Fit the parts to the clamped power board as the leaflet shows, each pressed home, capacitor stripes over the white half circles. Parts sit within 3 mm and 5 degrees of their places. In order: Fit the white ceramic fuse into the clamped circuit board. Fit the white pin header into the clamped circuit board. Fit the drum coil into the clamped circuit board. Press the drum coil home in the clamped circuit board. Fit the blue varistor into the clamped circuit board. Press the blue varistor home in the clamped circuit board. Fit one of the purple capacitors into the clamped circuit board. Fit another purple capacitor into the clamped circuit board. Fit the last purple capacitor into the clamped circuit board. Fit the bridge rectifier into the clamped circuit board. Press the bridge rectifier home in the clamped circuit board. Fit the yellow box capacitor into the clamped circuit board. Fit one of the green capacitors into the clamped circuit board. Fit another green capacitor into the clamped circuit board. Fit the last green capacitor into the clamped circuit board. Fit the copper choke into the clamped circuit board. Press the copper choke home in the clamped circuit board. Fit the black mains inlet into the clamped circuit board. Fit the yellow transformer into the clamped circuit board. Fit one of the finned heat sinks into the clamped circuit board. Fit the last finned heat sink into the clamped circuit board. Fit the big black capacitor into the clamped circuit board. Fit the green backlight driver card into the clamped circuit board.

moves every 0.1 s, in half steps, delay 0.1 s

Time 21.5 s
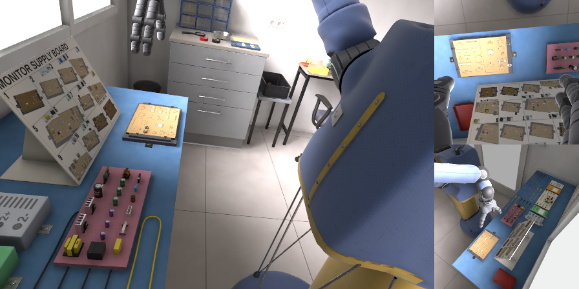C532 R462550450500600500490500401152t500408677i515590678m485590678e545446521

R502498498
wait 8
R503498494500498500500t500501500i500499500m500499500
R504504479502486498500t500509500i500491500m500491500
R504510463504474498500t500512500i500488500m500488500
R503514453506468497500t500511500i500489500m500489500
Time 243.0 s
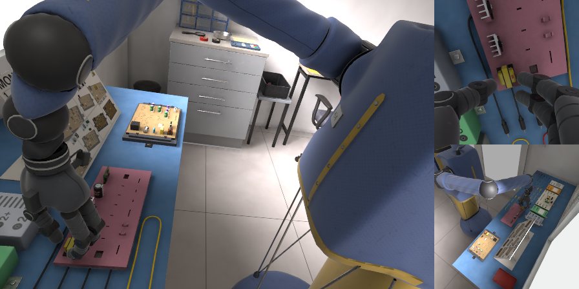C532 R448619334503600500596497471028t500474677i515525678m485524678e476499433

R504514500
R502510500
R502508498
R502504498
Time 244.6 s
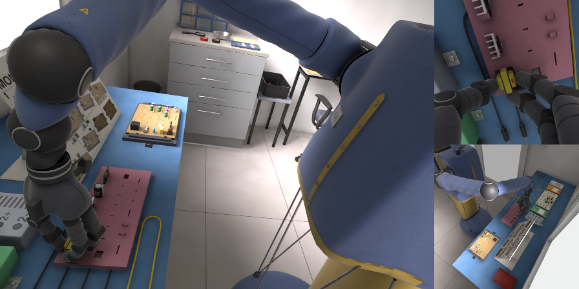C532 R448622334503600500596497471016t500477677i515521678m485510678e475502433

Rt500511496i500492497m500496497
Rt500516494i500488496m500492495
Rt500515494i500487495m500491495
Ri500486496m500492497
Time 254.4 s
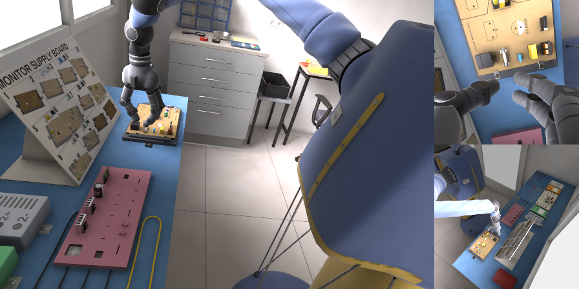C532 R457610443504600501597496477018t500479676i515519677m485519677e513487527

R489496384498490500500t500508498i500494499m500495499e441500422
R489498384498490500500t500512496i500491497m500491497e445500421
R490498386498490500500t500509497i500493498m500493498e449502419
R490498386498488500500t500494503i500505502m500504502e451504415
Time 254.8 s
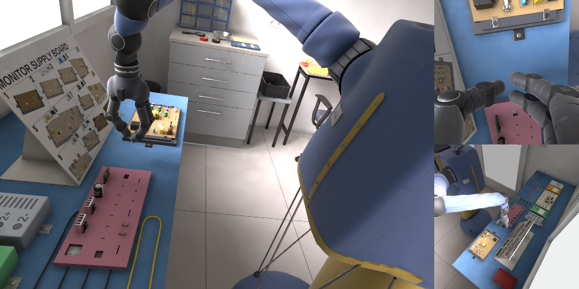C532 R454610419505600501599496485002t500488673i515512676m485513676e500485509

R488496385498488500500i500507503e454504412
R489498384498490500500m500506502e458504410
R492500386498490500500
R490498386498490502500t500499500
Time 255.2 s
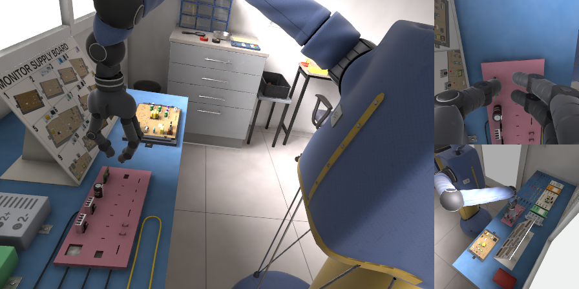C532 R452610394505600501600495493014t500481677i515518678m485518678e490485488

R490496386498490502500
R490498386498492500500e471510403
R490500388498492500500e477508402
R492504392498492502500
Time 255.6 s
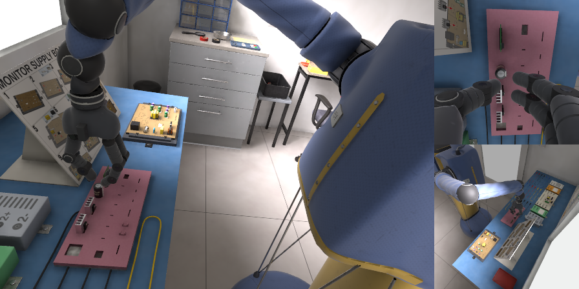C532 R449610370505600501600495500015t500480677i515518678m485518678e483486467

R494510406498494502500
R494516424500496502500
R497522452500496502500
R499526472
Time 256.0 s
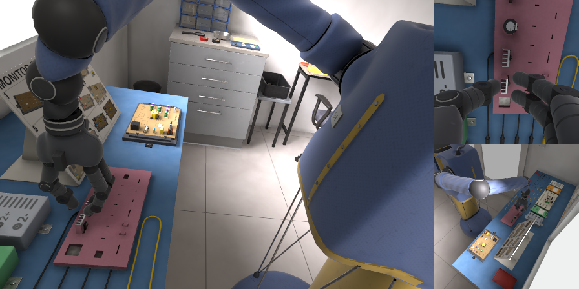C532 R447613351505600501600495504015t500480677i515518678m485518678e480489448

R501516488
R502504496498500500500
hold
hold
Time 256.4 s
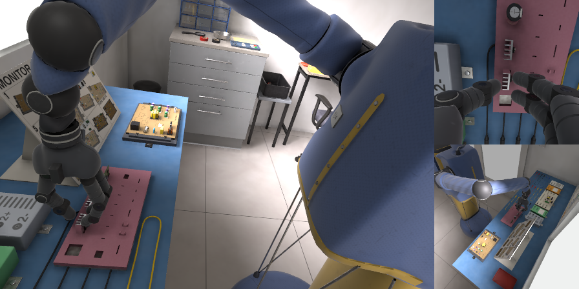C532 R447616349505600500600495505015t500480677i515518678m485518678e478492445

R502502500
R502506500500502502500
R502512498
R502514498
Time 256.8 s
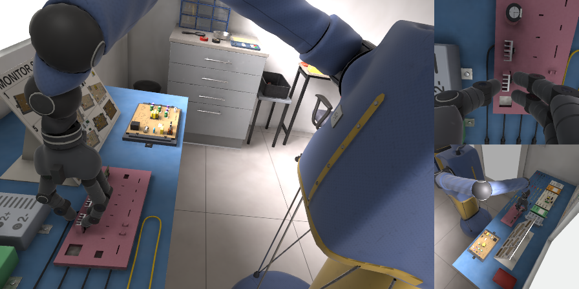C532 R447617349504600500600496504015t500480677i515518678m485518678e478493446

R502514498
R502512498
R502510498
R502508500
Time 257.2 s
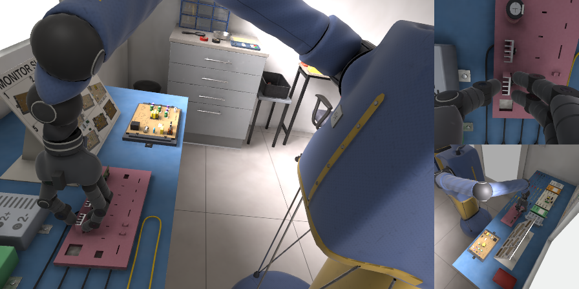C532 R447621349504600500600496504015t500480677i515518678m485518678e477495445

hold
hold
Rt500504500i500496500m500496500
Rt500505500i500495500m500495500
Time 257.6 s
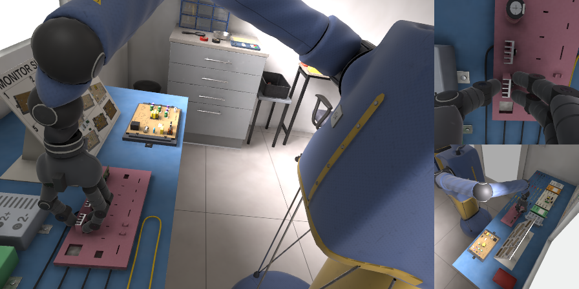C532 R447621350504600500600496504015t500480677i515518678m485518678e477496445

R502498498t500505500i500495500
Rt500501500i500495500m500495500
Rt500508497i500495498m500495498
Rt500515493i500489495m500489495
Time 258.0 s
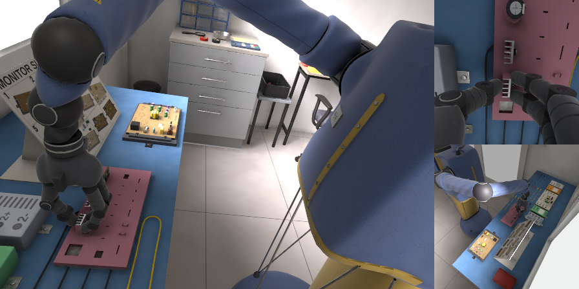C532 R447621350504600500600496504009t500483677i515514679m485514679e477495445

Rt500522489i500485493m500485493
Ri500485493
Rt500521490i500484493m500485493
R502494498m500484493
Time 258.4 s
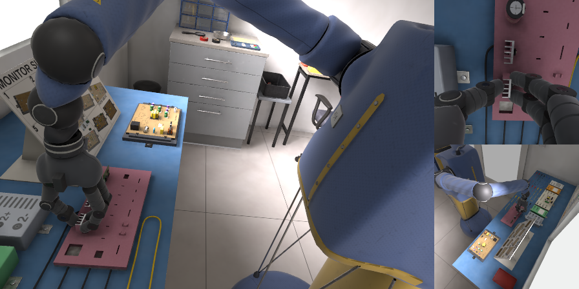C532 R447621350504600500600496504006t500485676i515513678m485514678e477496445

R502492498e501494494
R502488498
R502482498
R502478498
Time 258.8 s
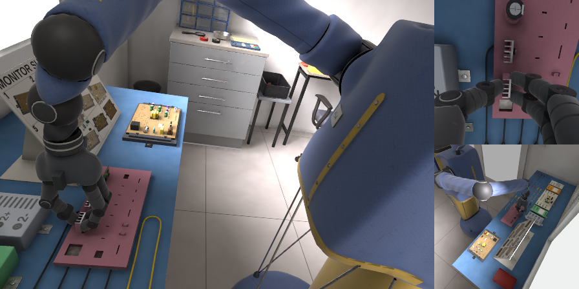C532 R447620349504600500600496504006t500485676i515513678m485514678e478494445

R502476498
R502484498
R502492498
hold
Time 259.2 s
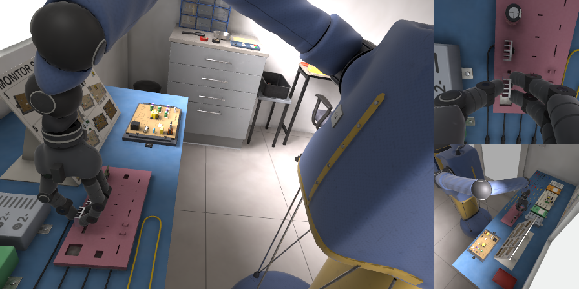C532 R447616349504600500600496504006t500485676i515513678m485514678e479492445

hold
R502476502
R503456510
R504452538
R506464570
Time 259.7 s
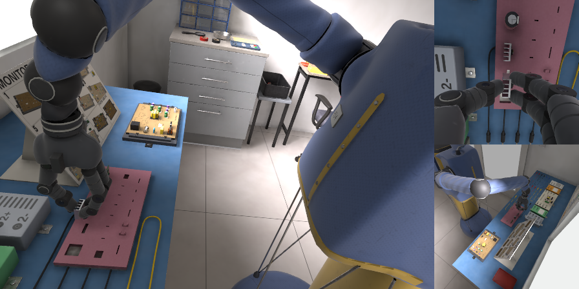C532 R447611351504600500600496504006t500485676i515513678m485514678e480489447

R504476594e517480583
R507488606e520486590
R508496608502500498500e520494590
R507498606e522498588
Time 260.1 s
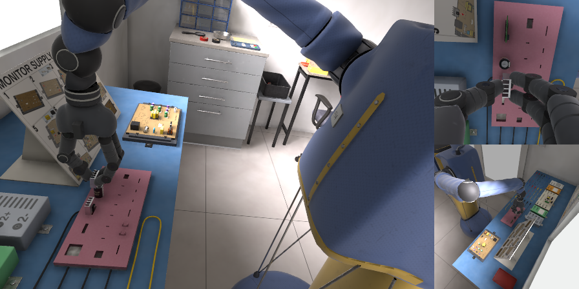C532 R449607372504600500600496504006t500485676i515513678m485514678e484484465

R507496604502500498500e526496588
R507498606e530498587
R507498606e531500585
R507498606502500498500e533502583
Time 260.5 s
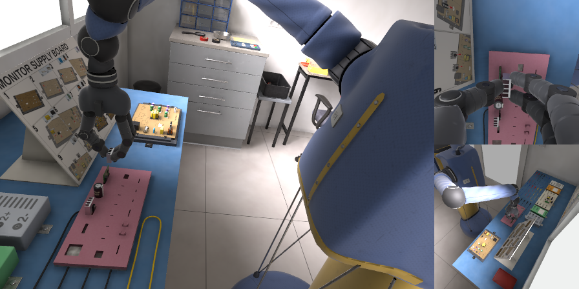C532 R450607396504600500600496504006t500485676i515513678m485513678e490483485

R507496604e537500581
R507498606e541502580
R507496606e543504578
R507498604e542504574
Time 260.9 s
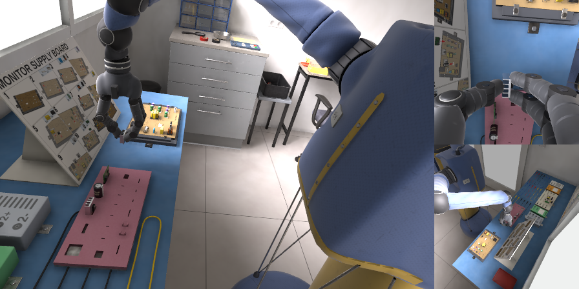C532 R451607419505600500600495504006t500485676i515513678m485514678e499482503

R507496604e544506570
R507498606502502498500e548506569
R509498604
R507498604502500500500
